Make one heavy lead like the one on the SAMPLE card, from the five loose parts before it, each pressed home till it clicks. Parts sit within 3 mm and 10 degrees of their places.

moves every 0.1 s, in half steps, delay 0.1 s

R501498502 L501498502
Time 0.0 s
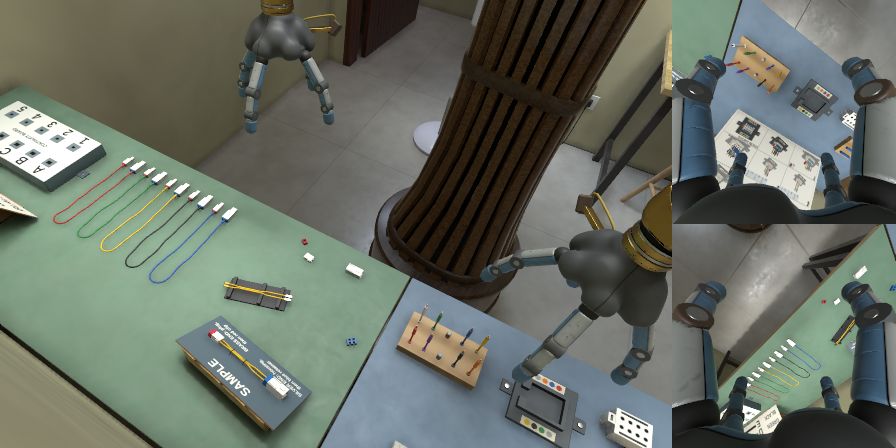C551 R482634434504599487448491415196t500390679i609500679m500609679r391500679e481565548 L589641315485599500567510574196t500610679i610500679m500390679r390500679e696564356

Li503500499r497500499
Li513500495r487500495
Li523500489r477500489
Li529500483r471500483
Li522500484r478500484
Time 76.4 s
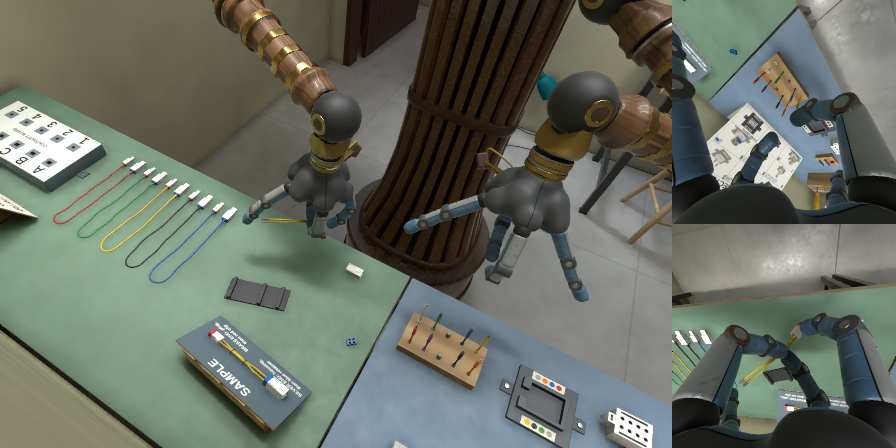C551 R498675387489599505510506401000t500493662i544500679m498509663r367500667e452578469 L574645341482594471535534587030t500525663i646500658m500475663r357500660e685611368

R507532497504522483500e499538503
R504538500502512490500e502532499
R503534503e506526493
R502520504
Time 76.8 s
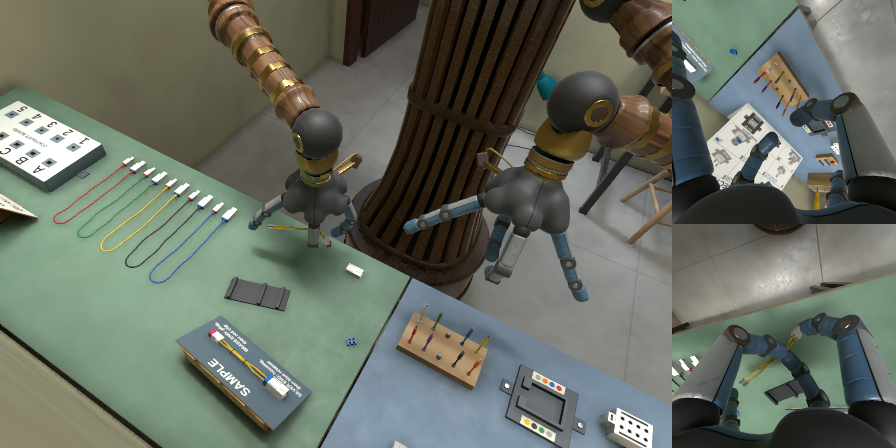C551 R500683387500600509498509400000t500493662i544500679m498509663r367500667e452587469 L574646341482594471535534587030t500525663i646500658m500475663r357500660e686610368

L501498502
R499500503
hold
hold
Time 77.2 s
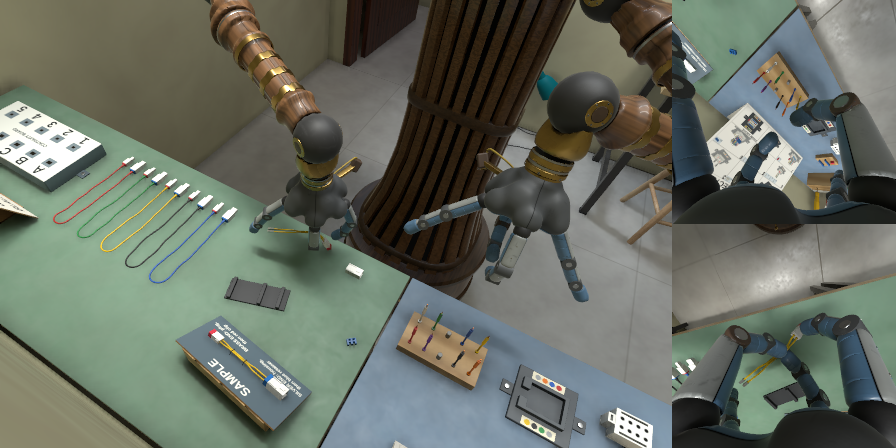C551 R500684386500600508498508400000t500492663i544500679m498509663r367500667e452587469 L574646341482594471535534587030t500525663i646500658m500475663r357500660e686610368

hold
Ri511500501r495500495
Ri514500503
Ri514500503r494500494
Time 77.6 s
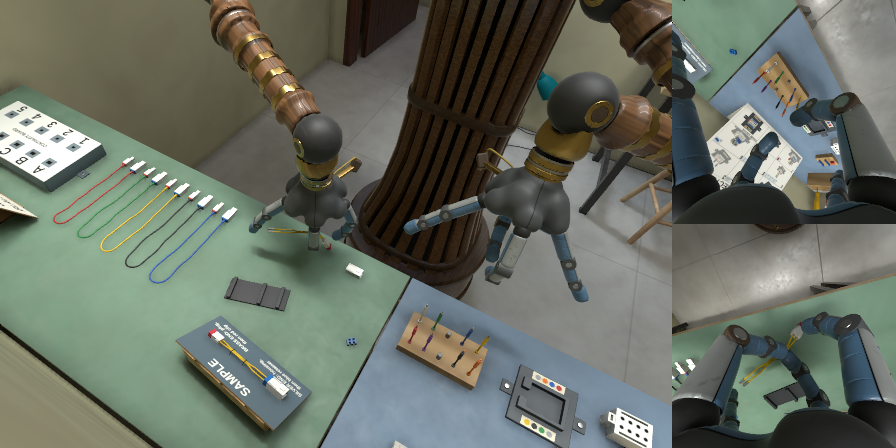C551 R500684386500600508498508400000t500493662i553500680m498509663r364500664e452587469 L574646341482594471535534587030t500525663i646500658m500475663r357500660e686610368

Ri514500502
Ri514500501r497500498
Ri515500501
Ri515500500
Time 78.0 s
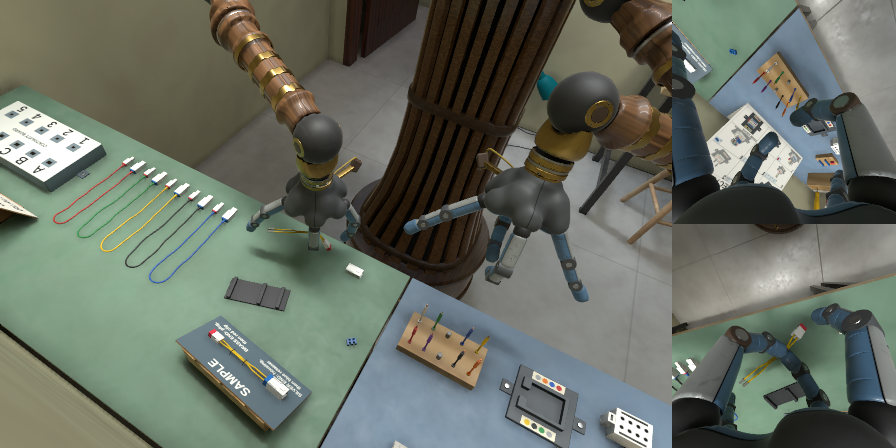C551 R500684386500600508498508400000t500492663i570500683m498509663r360500661e452587469 L574646341482594471535534587030t500525663i646500658m500475663r357500660e686610368

Ri515500499
Ri515500499
Ri515500498
hold
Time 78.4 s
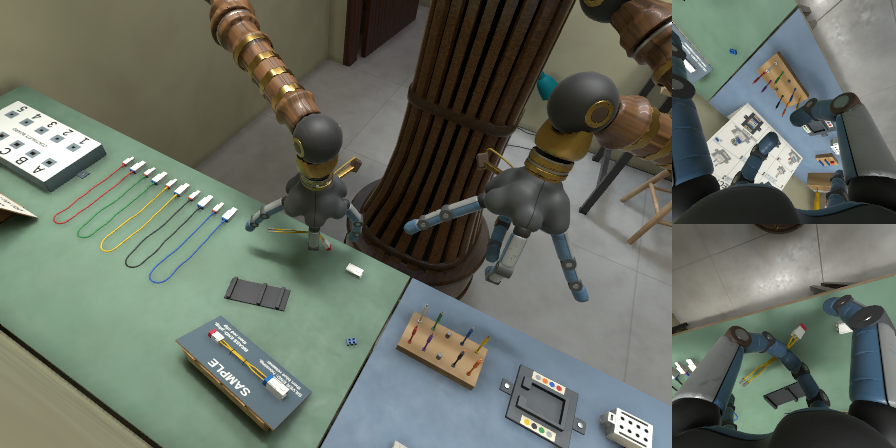C551 R500684386500600508498508400000t500492663i588500682m498509663r359500660e452587469 L574646341482594471535534587030t500525663i646500658m500475663r357500660e686610368

hold
Ri513500497
Ri515500496
Ri514500496
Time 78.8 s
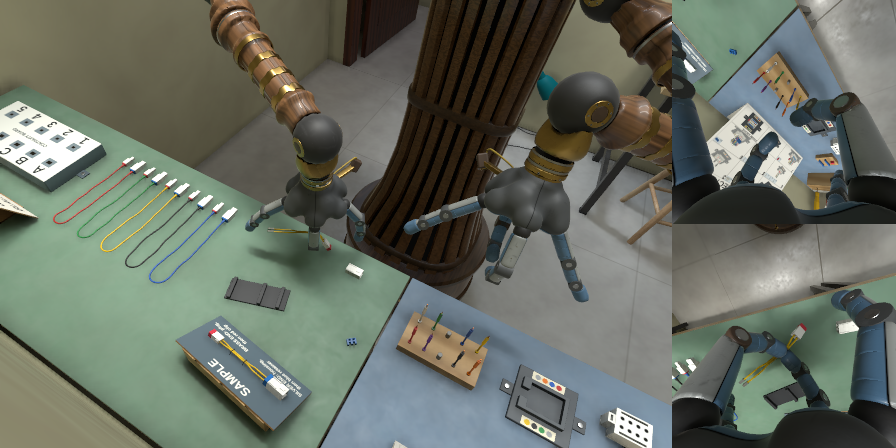C551 R500684386500600508498508400000t500492663i602500679m498509663r359500660e452587469 L574646341482594471535534587030t500525663i646500658m500475663r357500660e686610368

Ri514500495
Ri514500494
Ri514500494
Ri514500493
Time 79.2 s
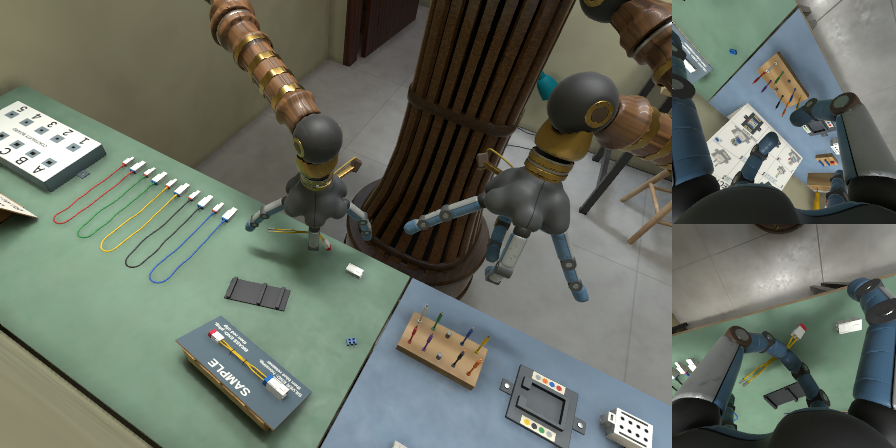C551 R500684386500600508498508400000t500492663i619500672m498509663r359500660e452587469 L574646341482594471535534587030t500525663i646500658m500475663r357500660e686610368

Ri513500493
Ri513500492
hold
hold
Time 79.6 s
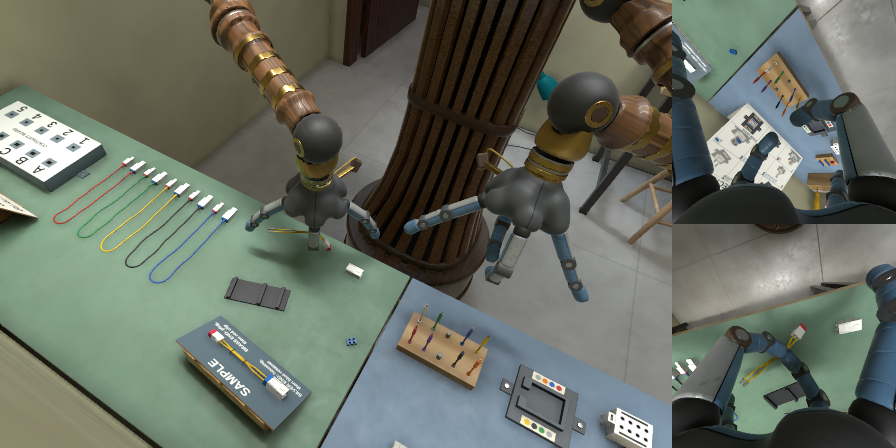C551 R500684386500600508498508400000t500492663i633500665m498509663r359500660e452587469 L574646341482594471535534587030t500525663i646500658m500475663r357500660e686610368

R498502501506500499500
R498504501513500499500
R498506501519500498500
R496508500520500500500
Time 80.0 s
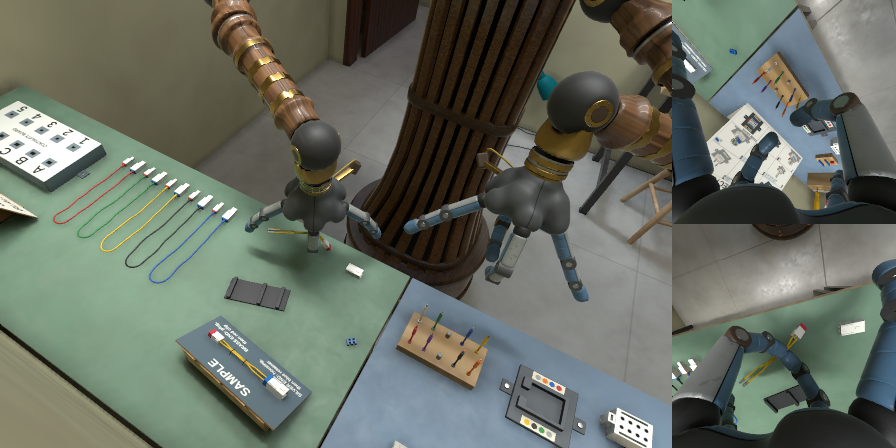C551 R500685386501599515498515401000t500492663i636500663m498509663r359500660e453588467 L574646341482594471535534587030t500525663i646500658m500475663r357500660e686610368

R492508501513500501500
R490506502
R484506504
R482508503
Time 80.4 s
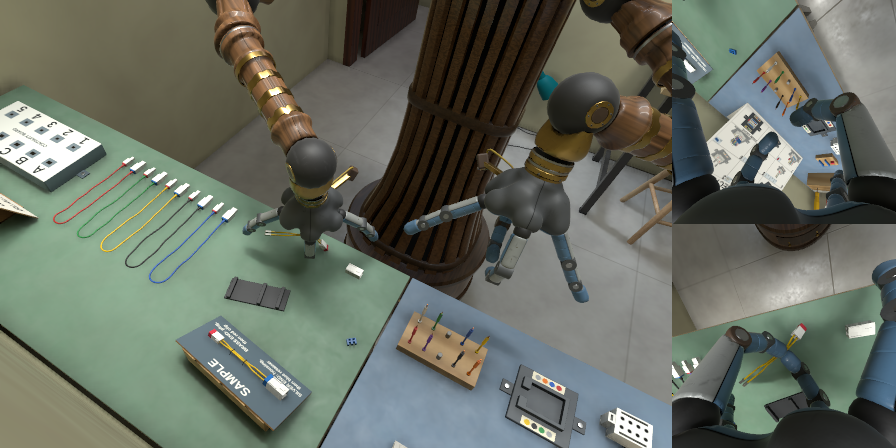C551 R498687387501597523498523403000t500492663i636500663m498509663r359500660e456590463 L574646341482594471535534587030t500525663i646500658m500475663r357500660e686610368

R482510503
R484512503
R486512502
R488512503e504506494
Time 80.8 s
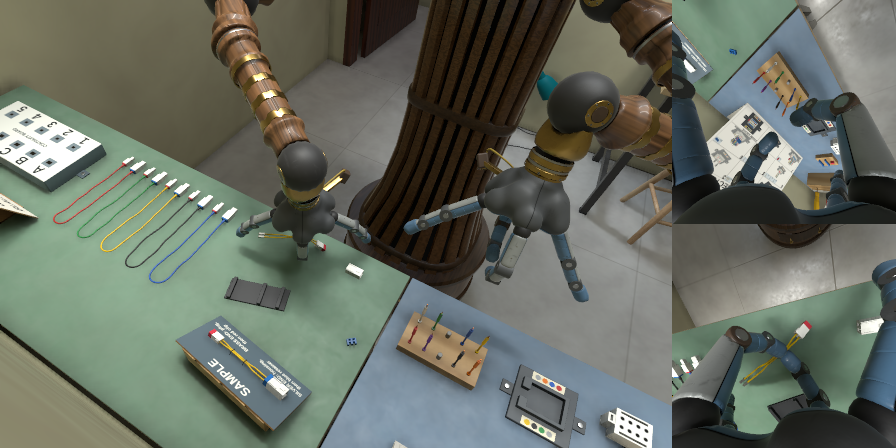C551 R494689387501597523498523403000t500492663i636500663m498509663r359500660e456591464 L574646341482594471535534587030t500525663i646500658m500475663r357500660e686610368

R488514503e503506497
R490514502e502510499
R491516504496500502500e498512505
R491516504492500501500e495512509
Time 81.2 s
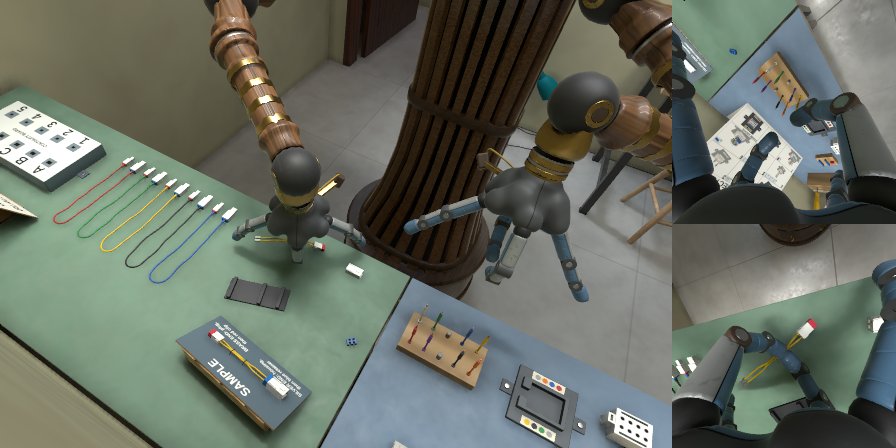C551 R492692387501597522498522403000t500492663i636500663m498509663r359500660e456592464 L574646341482594471535534587030t500525663i646500658m500475663r357500660e686611368

R493514503485500500500e485508521
R495514504478500500500
R496514506478500500500
R498510505480500500500
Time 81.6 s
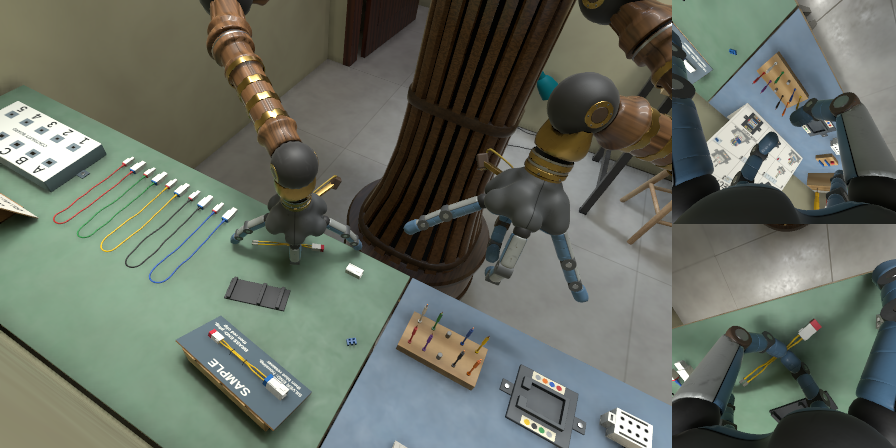C551 R490697387500600509498509400000t500492663i636500663m498509663r359500660e451594472 L574646341482594471535534587030t500525663i646500658m500475663r357500660e686611368

R499510503485500500500
R499506503489500500500
hold
R499500503497500499500
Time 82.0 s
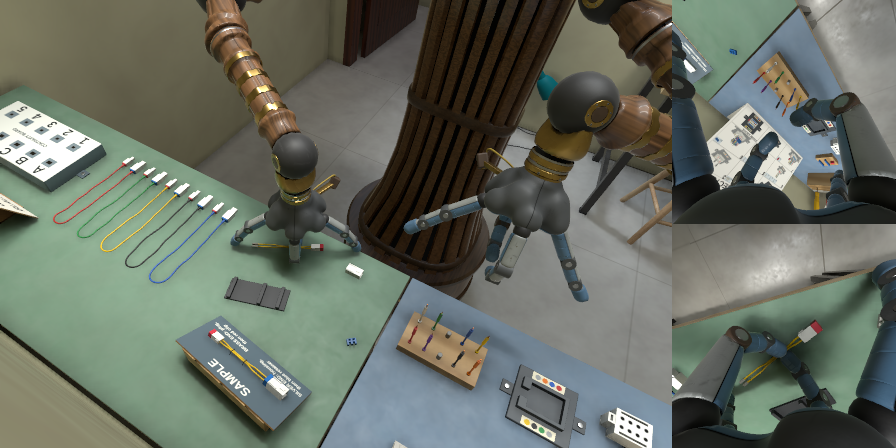C551 R490698386500600501498501400000t500492663i636500663m498509663r359500660e448595476 L574646341482594471535534587030t500525663i646500658m500475663r357500660e686611368

R501500502
hold
hold
hold
R501500502
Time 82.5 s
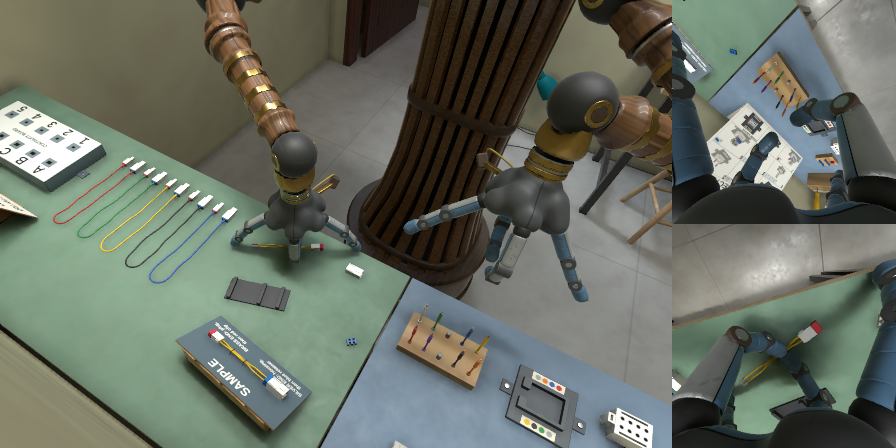C551 R490698386500600500498500400000t500492663i636500663m498509663r359500660e448595476 L574646341482594471535534587030t500525663i646500658m500475663r357500660e686611368

R501502502
hold
hold
hold
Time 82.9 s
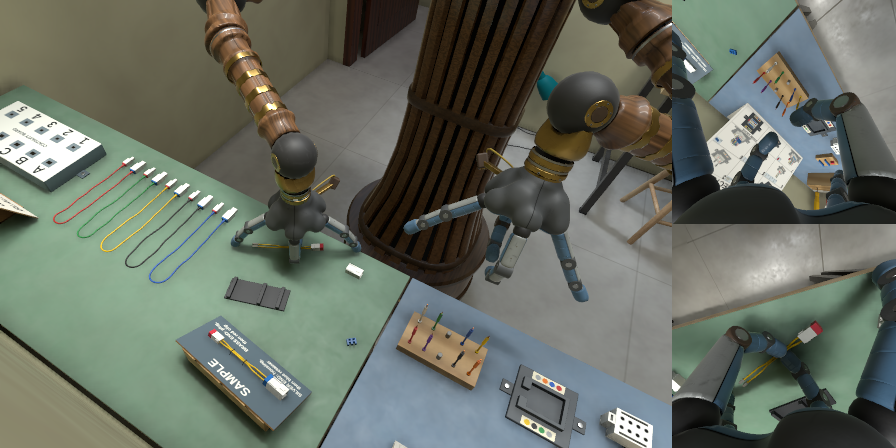C551 R490699386500600501498501400000t500492663i636500663m498509663r359500660e448595476 L574646341482594471535534587030t500525663i646500658m500475663r357500660e686611368

R499502503t500503498i502500499m500495497
R499504503498500501500t500499500i500501500m500499500
Ri499500500m500501500
Rt500498500m500502500
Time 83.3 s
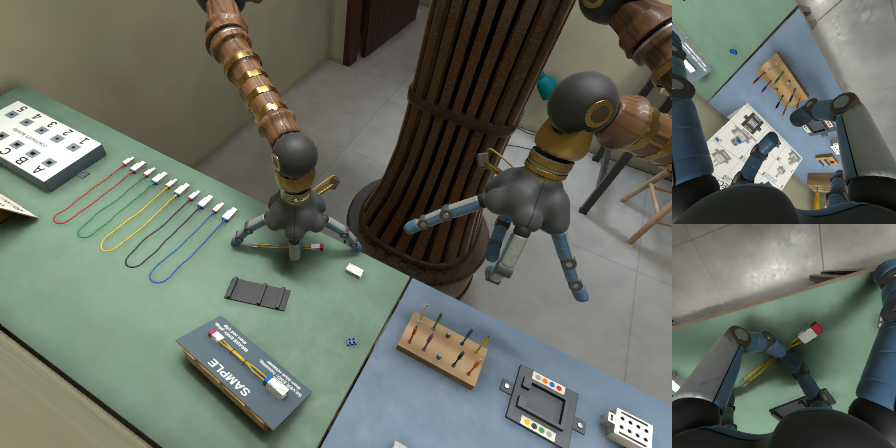C551 R490699386500600500498500400000t500491663i636500663m498509663r359500660e448595476 L574646341482594471535534587030t500525663i646500658m500475663r357500660e686611368

Rt500497500m500503500
Rt500496501i502500499m500504501
Rt500489501i507500497m501511501r498500499
Rt500485501i511500494m501515501r499500501
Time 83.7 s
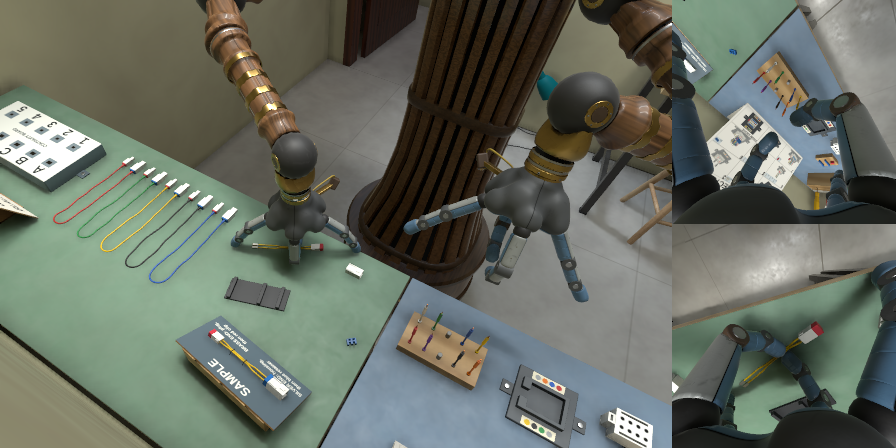C551 R490699386500600500498500400006t500487662i638500662m499513662r359500660e448596477 L574646341482594471535534587030t500525663i646500658m500475663r357500660e686611368

Rt500486501i504500499m502515501r500500501
R502500504t500490501i502500499m501511501r499500500
R502494504t500495501i502500499m501504501r496500497
R499486503t500504499i500499500m500494498r499500499
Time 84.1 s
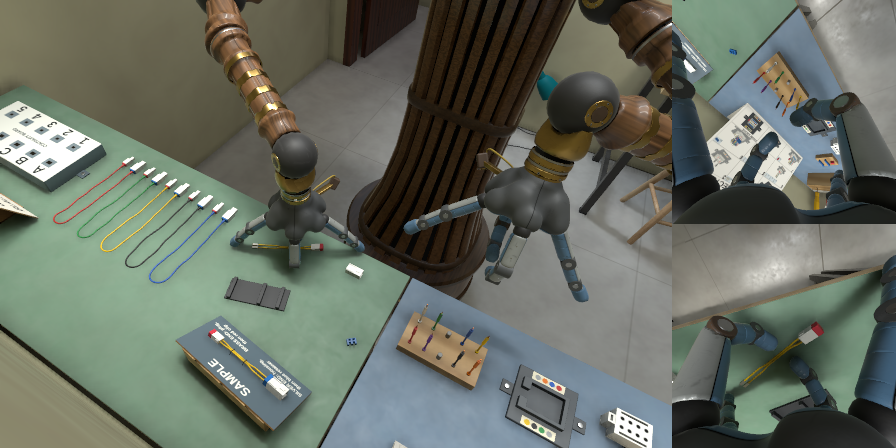C551 R490699387500600500498500400033t500474662i644500659m500526662r357500660e448596477 L574646341482594471535534587030t500525663i646500658m500475663r357500660e686611368

R492476501t500511495i494500505m500484492r505500505
R486472502t500515492i492500506m500478487r508500506e498486501
R479480502t500500502i503500497m500502503r497500498e497488503
R475490502i506500495e496494506
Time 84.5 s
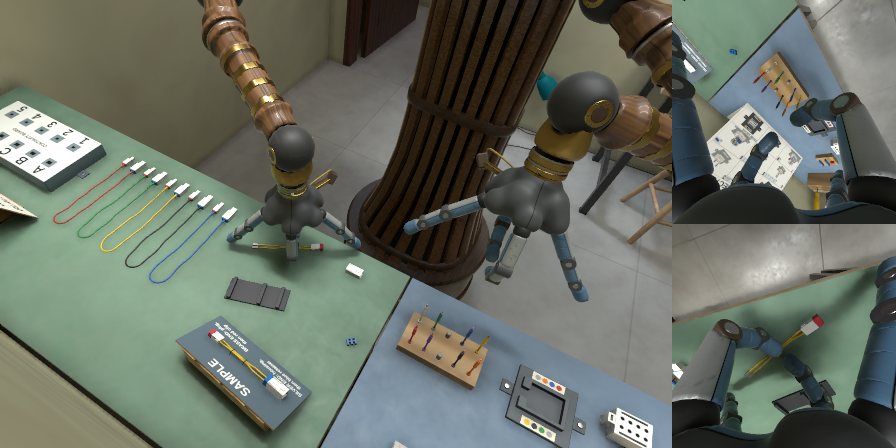C551 R488694386500600500498500400004t500485656i639500663m500509654r361500664e447593478 L574645341482594471535534587030t500525663i646500658m500475663r357500660e686611368

R477496503r495500495e499502503
R482496503r495500496e499500503
Rt500499501r495500496
R499498503r497500497
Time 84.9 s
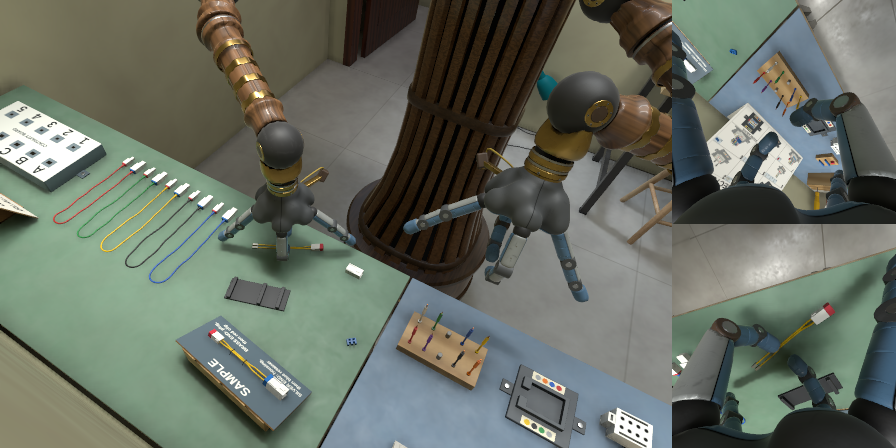C551 R484694387500600500498500400023t500479662i646500657m500521662r358500662e446592479 L574646341482594471535534587030t500525663i646500658m500475663r357500660e686610368

Rr497500497
R501498502
hold
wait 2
R501506502500504500500
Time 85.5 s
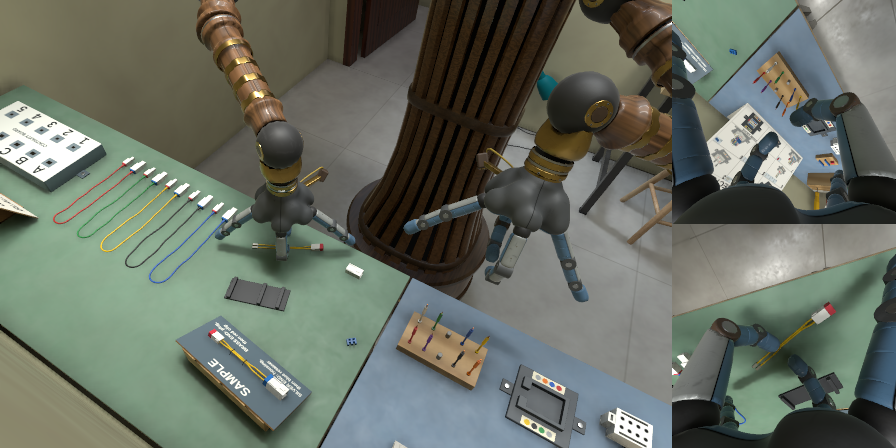C551 R484693387500600500498500400024t500478663i646500657m500521662r354500658e446592479 L574646341482594471535534587030t500525663i646500658m500475663r357500660e686611368

R502512504500506500500
R500518504500506500500
R500520504
R501518502500502500500
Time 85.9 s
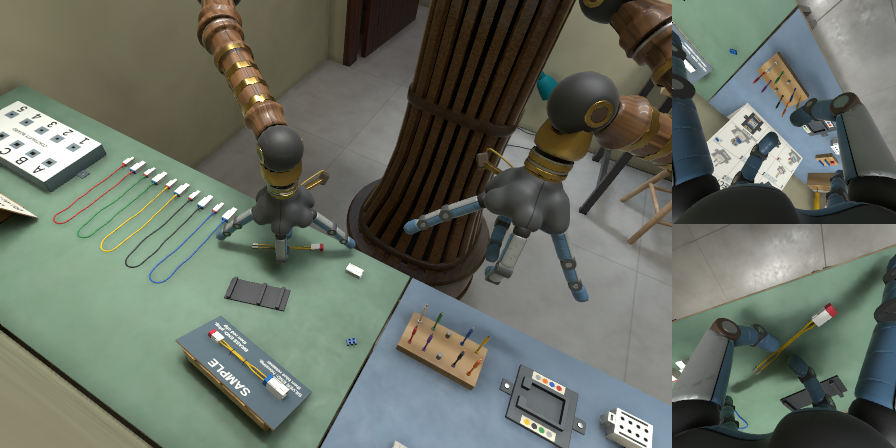C551 R484697387500600500494500400024t500478663i646500657m500521662r354500658e446594479 L574646341482594471535534587030t500525663i646500658m500475663r357500660e686611368

R501512502
R501506502
hold
hold
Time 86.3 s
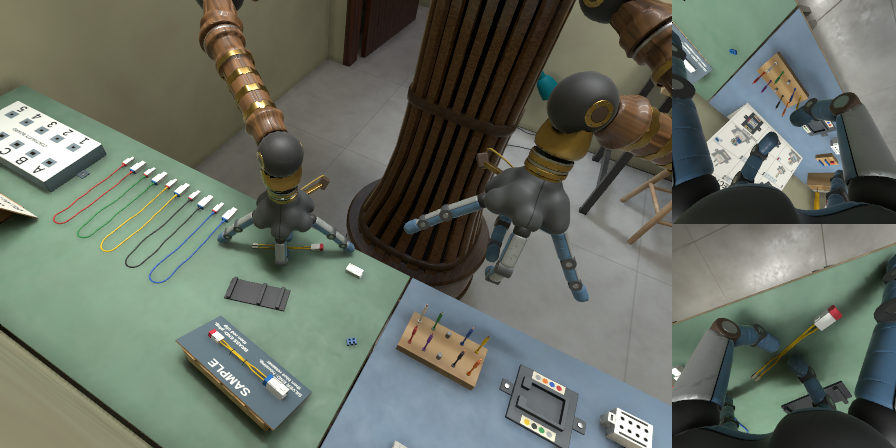C551 R484699387500600500494500400023t500478662i646500657m500521662r354500658e447595479 L574646341482594471535534587030t500525663i646500658m500475663r357500660e686611368

Rt500502501m500498501
Rt500504501m500496501
Rt500504501
Rt500505500m500495500
Rt500505500m500495500
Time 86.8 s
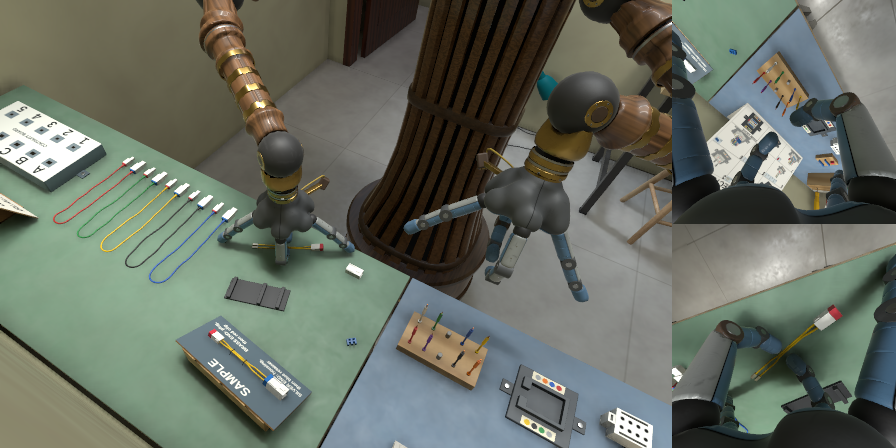C551 R484699387500600500494500400015t500483663i646500657m500517663r354500658e447595479 L574646341482594471535534587030t500525663i646500658m500475663r357500660e686611368

Rt500505500m500495500
Rt500504501m500496501
Rt500504501m500496501
Rt500504501m500496501
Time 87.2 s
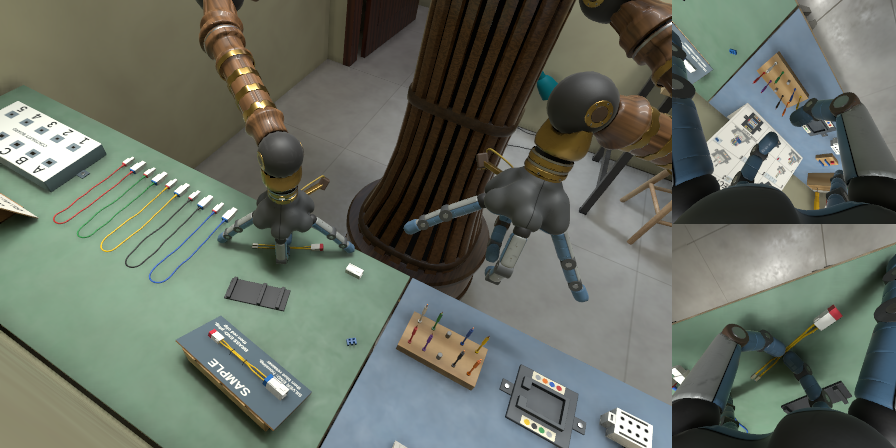C551 R484699387500600500494500400002t500489662i646500657m500511662r354500658e447595479 L574646341482594471535534587030t500525663i646500658m500475663r357500660e686611368

Rt500504501m500496501
Rt500500499m500499499
Rt500502497i495500504m500495495r504500504
Rt500505495i493500506m500491492r508500506
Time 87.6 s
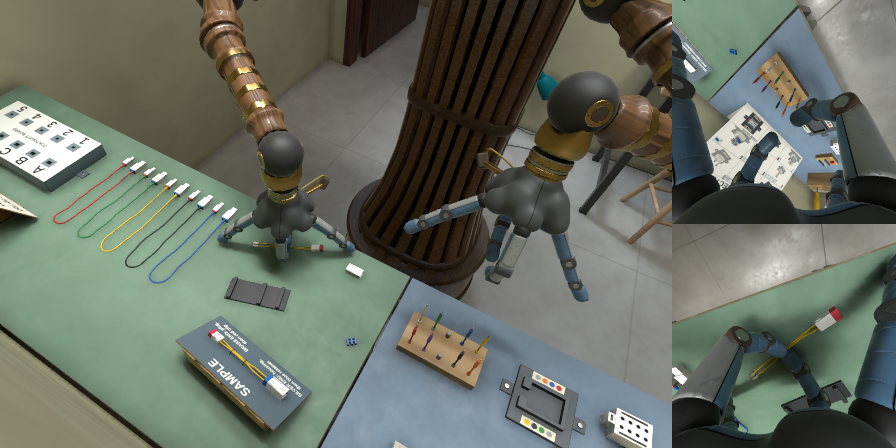C551 R484699387500600500494500400000t500491662i645500658m500509662r355500658e447595479 L574646341482594471535534587030t500525663i646500658m500475663r357500660e686611368

Ri492500506
Rt500503497i492500506m500495496r508500506
Rt500502499i492500506m500496498r508500506
Rr507500505
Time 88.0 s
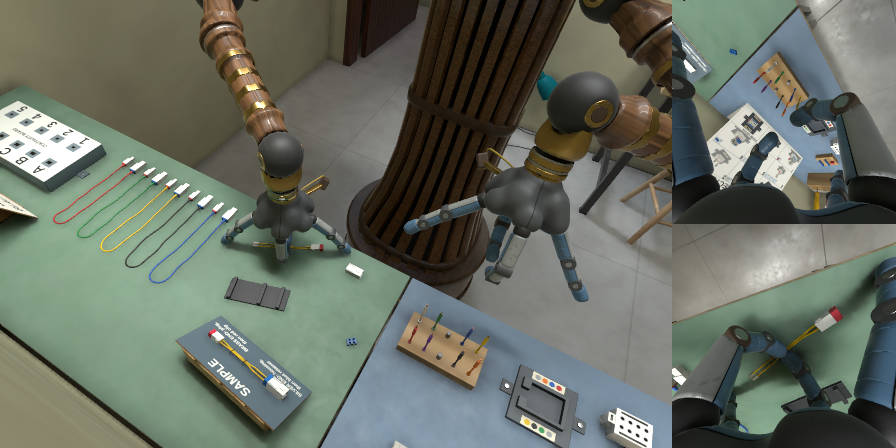C551 R484699387500600500494500400000t500491662i638500663m500509662r362500664e447595479 L574646341482594471535534587030t500525663i646500658m500475663r357500660e686611368

Rr508500506
Rt500503498i493500505m500496497
R500502504i494500504r506500504
R500494504i496500503r504500502
R499482503i498500502r502500501 L499498503
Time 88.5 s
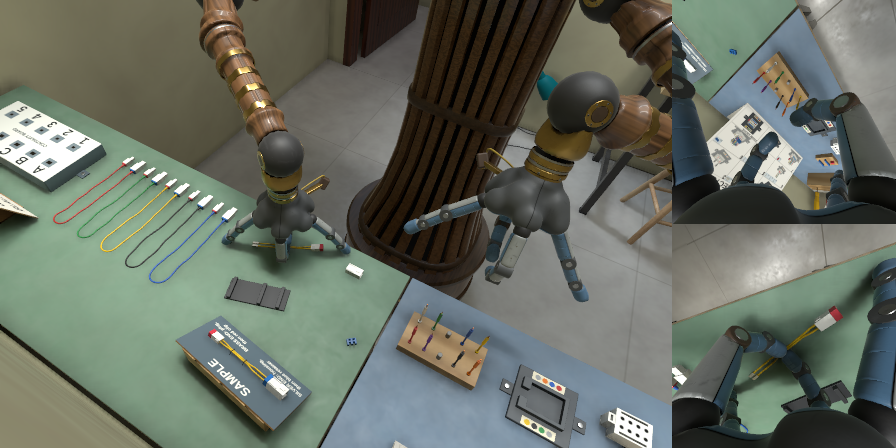C551 R484698387500600500494500400000t500491662i637500665m500509662r364500665e447595479 L574646341482594471535534587030t500525663i646500658m500475663r357500660e686611368

R501466502i501500500r499500499e497478499 L496500506
R501450502 L492500508499502498500
R501434502i502500498r498500499 L488502512
R499424503i504500497r498500499 L484504513502502499500
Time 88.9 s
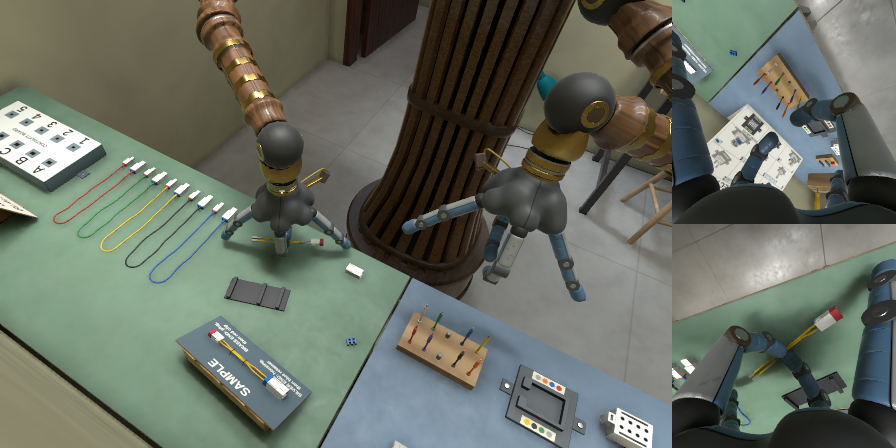C551 R484690387500600500493500400000t500491662i637500665m500509662r365500665e445589480 L573646341482594471536534587030t500525663i646500658m500475663r357500660e684611367

R499412503499502498500e495454504 L479508518
R496406502499508494500i500500499e495452509 L474510520502502499500
R496412502500518485500i501500499 L468510522502504499500
R492428501501526476500i499500500 L466512523502504499500
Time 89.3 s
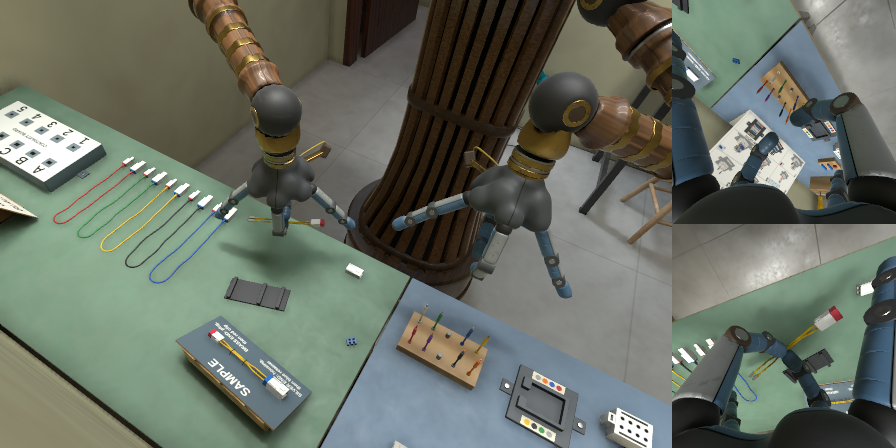C551 R484674387502600499491499400000t500492662i640500663m500509662r363500664e444581483 L568648344482594472537532587030t500525663i646500658m500475663r357500660e680612366

R487454501501532471500i499500501 L465514526502504499500
R487476501500534470500 L463512526504504498500e464502492
R490486502498536470500 L465512526504504498500e464500492
R490488502498536470500 L465512526502504499500e465504493
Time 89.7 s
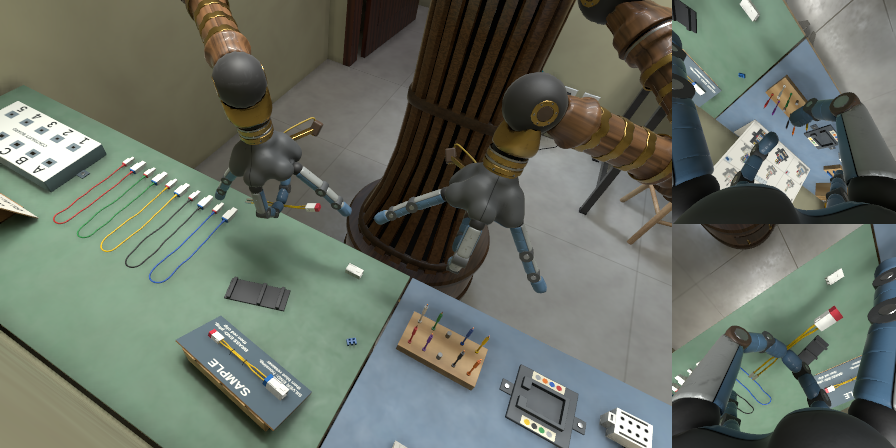C551 R482662387523597496466504406000t500492662i638500664m500509662r363500664e440584492 L560651350483595475541530586030t500525663i646500658m500475663r357500660e671613364

R490486502497534468500 L465512526502504499500
R490488502497534468500e491538534 L467512525503504501500
R490488502498536470500 L465514526504504500500
R492488501500536470500 L467514525504504498500
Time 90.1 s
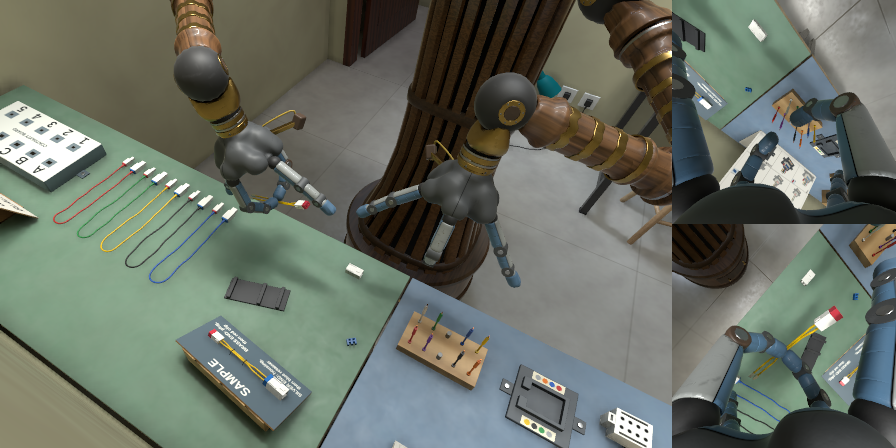C551 R480659386540591487446512416000t500491662i638500664m500509662r363500665e438590499 L553654355483596477543528586030t500525663i646500658m500475663r357500660e665614363

R492488501498534470500 L467512525502504499500
R493488503498534470500 L467512525502504499500
R493486503501534467500 L467514525502504499500e464502498
R492486501503532466500 L465514526503504501500e462500499
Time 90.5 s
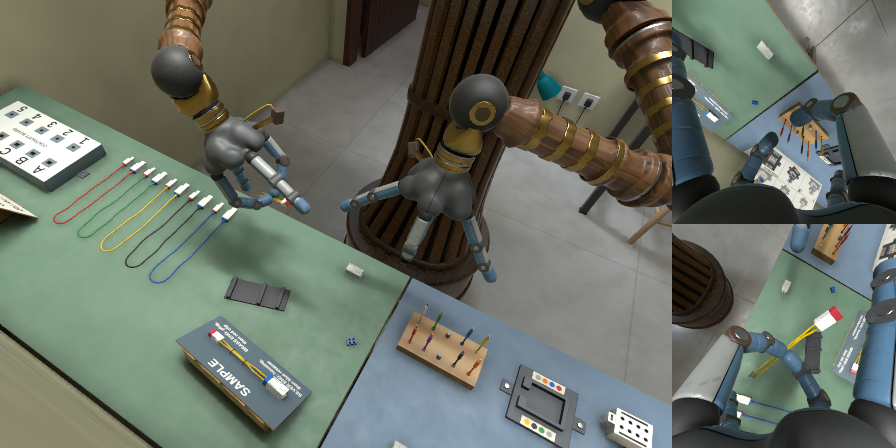C551 R479657386554580474430526433000t500491663i638500664m500509662r363500665e436599509 L545657360483597480546526585030t500525663i646500658m500475663r357500660e657615363

R491486499507528465500 L466512523504504500500
R492488501510524461500t500504497i498500501m500495496r501500501e508542508 L467514525504504498500
R492488501513520460500m500494495r502500502e509538496 L468514522502504499500
R493488499515516459500t500505496i497500502m500493494r503500502e512540488 L469516524502504499500
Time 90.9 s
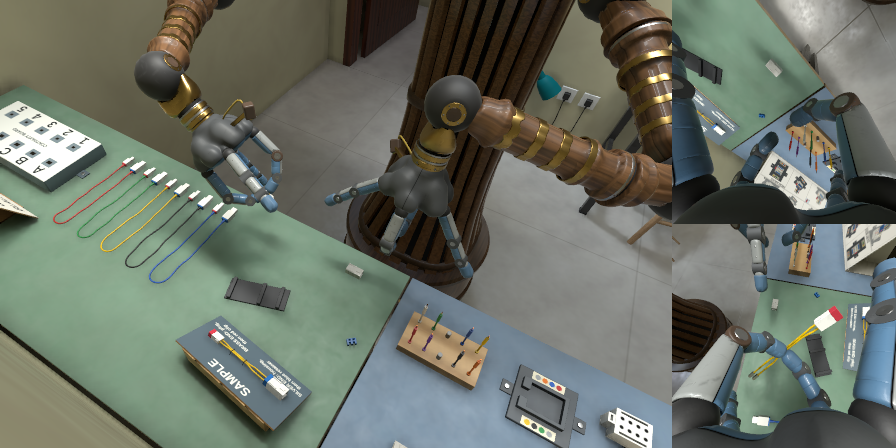C551 R477653386568565465428549452000t500492662i637500665m500509662r363500665e437608515 L537661365484597483548523584030t500525663i646500658m500475663r357500660e649616362

R495488498515514459500e513538486 L469518524503504501500
R494488501516514461500t500506495i497500502m500491493r502500501 L470520521503504501500
R494488501516514461500i497500502r503500502 L474524520503504501500
R496488500516514461500i496500502m500490492r503500502 L477530518502502499500
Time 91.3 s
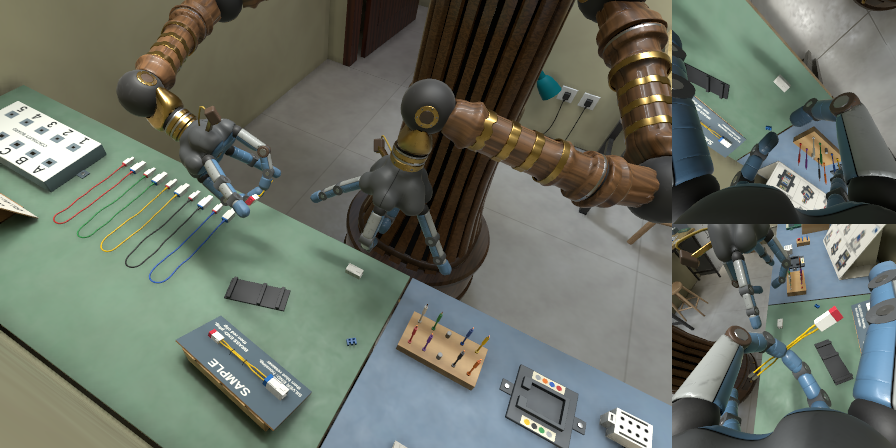C551 R475650385582544462444577469000t500492662i634500667m500509662r366500667e440618514 L529666371484598486551521583030t500525663i646500658m500475663r357500660e640618364

R496488500516514461500t500504497i498500502m500493495 L484536513502502499500
R496490500515514459500t500503498i501500499m500496497r499500499e522550495 L489538509
R496488500515514459500i503500498r497500498e527562497 L496540506
R496488500516514461500t500504497i503500498m500495496e532568499 L500542504
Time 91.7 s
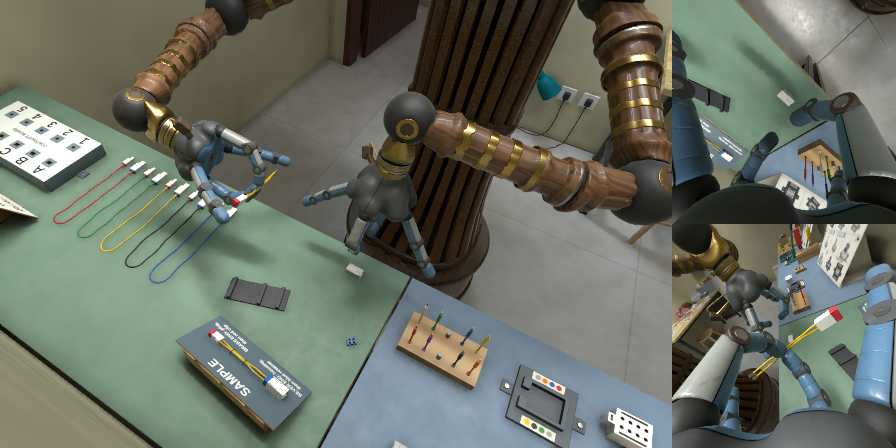C551 R474647385587525458465592483000t500492662i632500668m500509662r368500668e443625515 L525673373484598487553519583030t500525663i646500658m500475663r357500660e638621365

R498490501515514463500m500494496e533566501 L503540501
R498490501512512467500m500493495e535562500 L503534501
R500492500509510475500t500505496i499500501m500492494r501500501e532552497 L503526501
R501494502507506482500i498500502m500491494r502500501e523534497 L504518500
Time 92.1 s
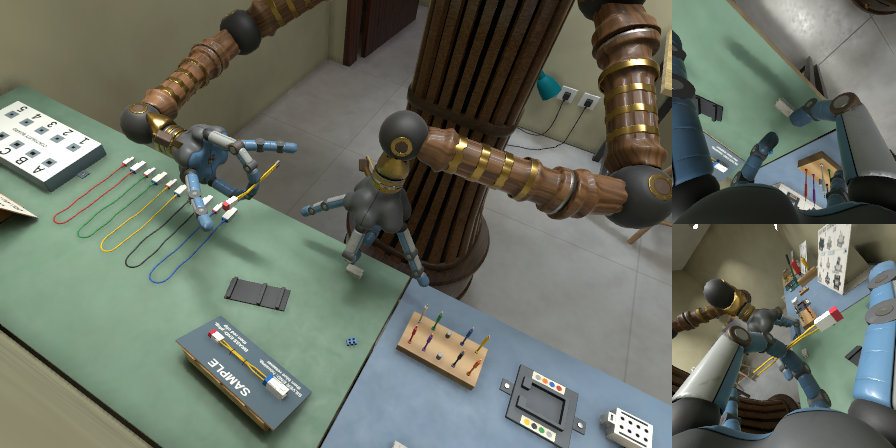C551 R472644384587504450494600498000t500492662i635500666m500509662r366500667e451641517 L525683373484598487552520583030t500525663i646500658m500475663r357500660e638627367

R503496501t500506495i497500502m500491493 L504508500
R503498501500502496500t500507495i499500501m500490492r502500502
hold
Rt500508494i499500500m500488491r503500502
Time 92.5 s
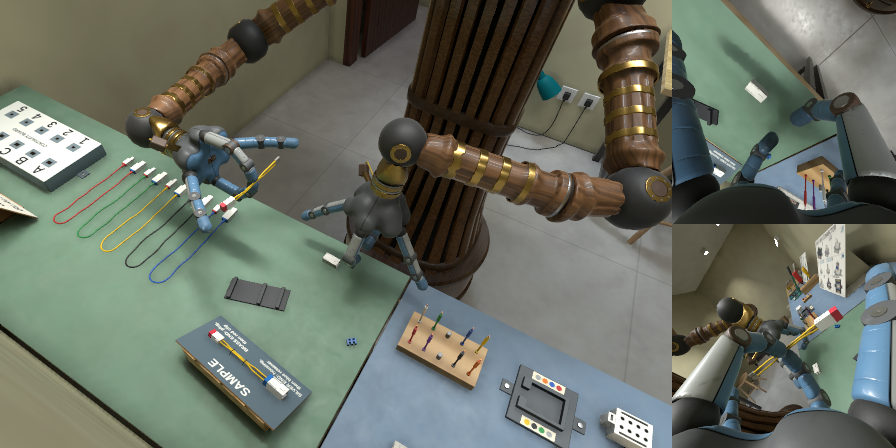C551 R472644384586500448500600500000t500492663i633500668m500509662r367500668e452644517 L525684373484598487552520583030t500525663i646500658m500475663r357500660e639627367

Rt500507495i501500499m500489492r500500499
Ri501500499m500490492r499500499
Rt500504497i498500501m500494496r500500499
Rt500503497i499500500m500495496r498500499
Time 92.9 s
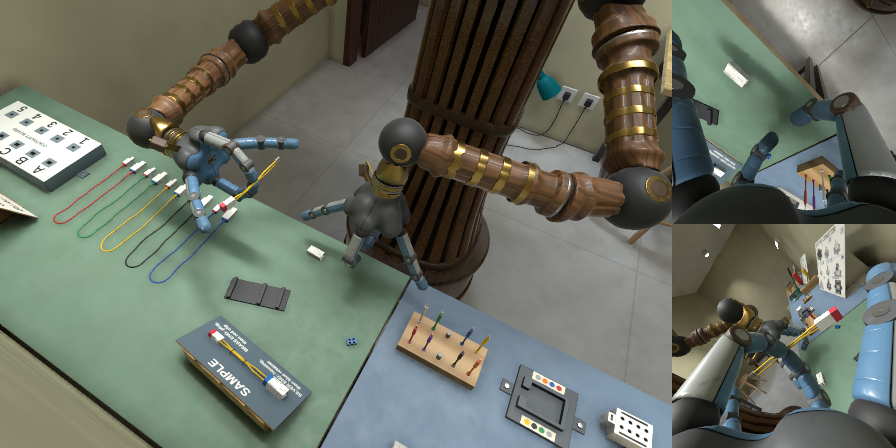C551 R472644384585499448501600500000t500492663i633500668m500509663r369500669e453644518 L525684373484598487552520583030t500525663i646500658m500475663r357500660e639627367

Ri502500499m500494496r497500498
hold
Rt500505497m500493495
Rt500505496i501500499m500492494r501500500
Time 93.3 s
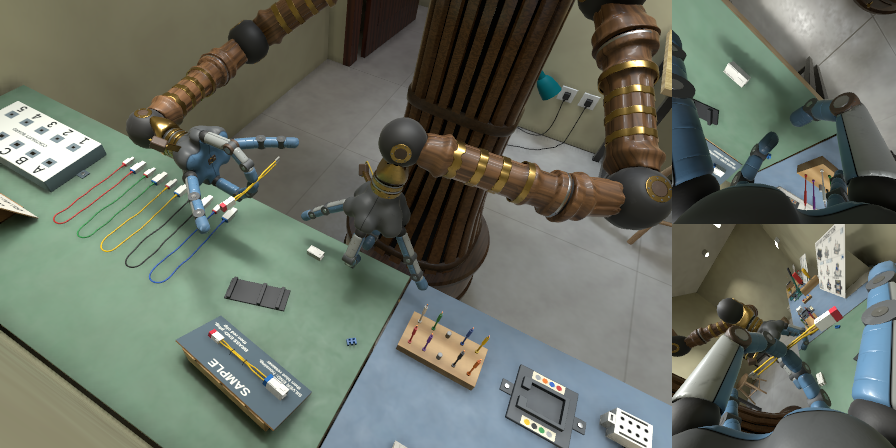C551 R472644384585499448501600500000t500492663i635500667m500509663r366500667e453644518 L525684373484598487552520583030t500525663i646500658m500475663r357500660e639627367

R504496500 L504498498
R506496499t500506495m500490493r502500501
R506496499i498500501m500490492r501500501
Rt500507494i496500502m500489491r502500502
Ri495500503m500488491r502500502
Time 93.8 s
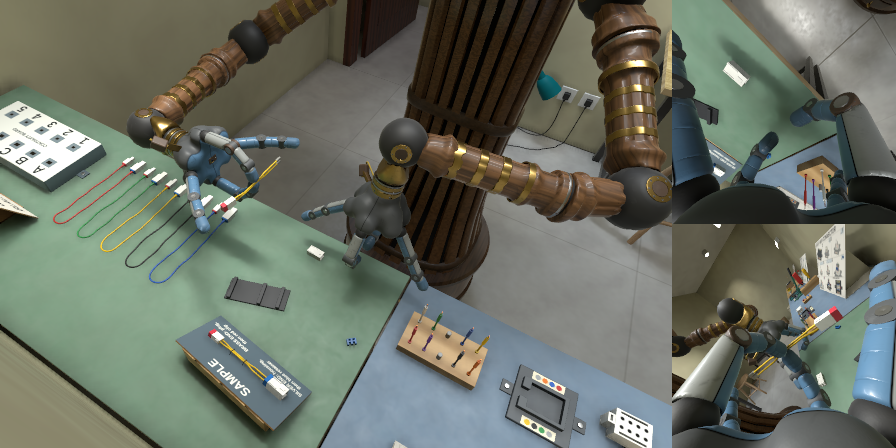C551 R472644384585499448501600500000t500492663i635500666m500509663r368500668e453644518 L525684373484598487552520583030t500525663i646500658m500475663r357500660e639627367

hold
R497498508t500504496m500493494 L495500504
R484498520t500503497i502500499m500495496r498500499 L479500513501502502500
R469498530i504500497r496500497 L460498524e456496504
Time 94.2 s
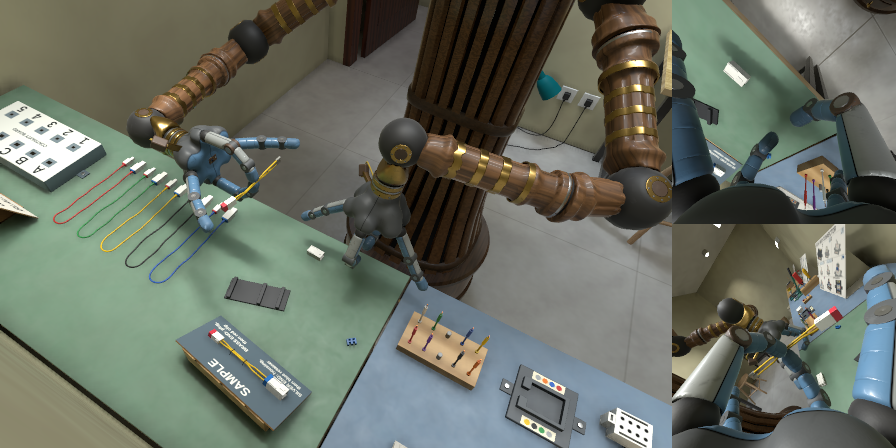C551 R471644385585500448501600500000t500492663i630500669m500509663r369500669e452644519 L524685374484598487553520583030t500525663i646500658m500475663r357500660e637628368

R458498540 L441496534503502501500e437492505
R460498539t500504496m500494495 L433498537503502501500e430494510
R469498530t500505496i501500500m500493494 L437498536501502502500e436496512
R484496520501498502500i500500501m500492494r501500501 L451496527502502504500e448496511
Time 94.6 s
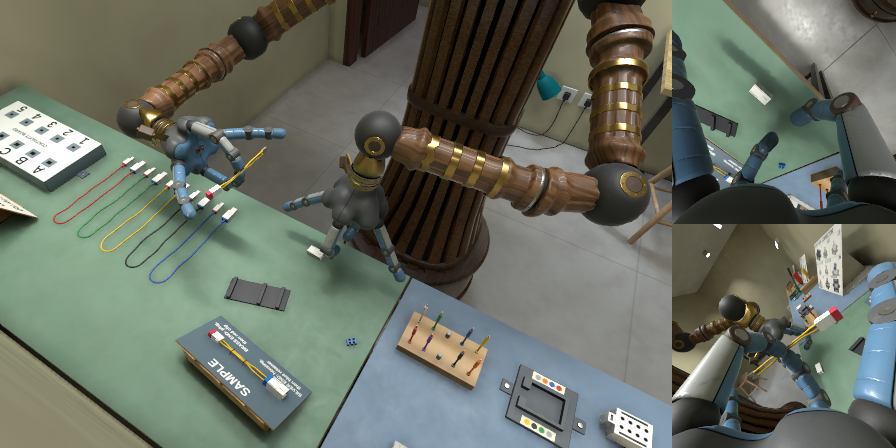C551 R463644392585499448501600500000t500492663i634500667m500509663r366500667e451643522 L512684380483598489554518582030t500525663i646500658m500475663r357500660e626626369

R497496508 L466496521
Rt500506495i497500502m500490493r502500502 L479498513
Rt500507494i499500501m500490492r503500502 L492500508
hold
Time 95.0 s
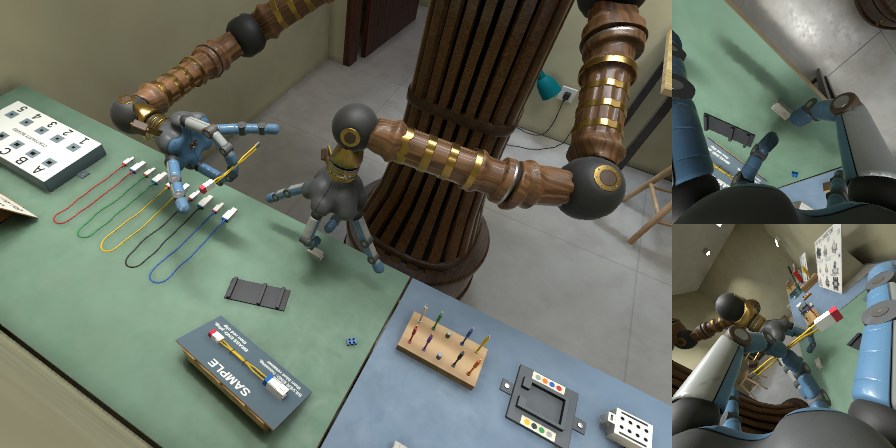C551 R461644395586500448500600500000t500492663i634500668m500509663r366500668e451642523 L503684384482598490554518582030t500525663i646500658m500475663r357500660e618626371

Rt500506496i499500500m500492494r501500500 L503498501
Rt500503498i503500498m500495497r499500499
Rr497500498
Rt500504497i502500498m500495496r496500497
